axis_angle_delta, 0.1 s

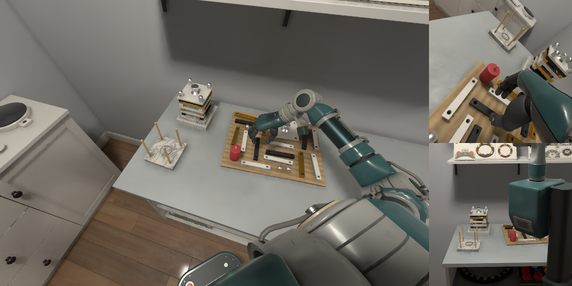R 421 -395 103, -2 0 -100, 58 82 -1, 37, tips 15 21 125, 24 72 126, 6 73 125, -10 40 66, -22 40 60. Base. Head -26 54. Camera 118 -38 672, 53 -26 -81, -44 -90 0

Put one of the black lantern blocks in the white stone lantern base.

position: 0.0 0.2 -1.5; rotation: -0.70 -0.71 -0.07 0.1; gripper: 3.4; thumb: 0.0 0.0 0.0; index: 0.0 -0.1 0.0; middle: 0.0 -0.3 0.0; ring: 0.0 0.0 0.0; little: 0.0 0.0 0.0
base: 0.0 0.0 0.0
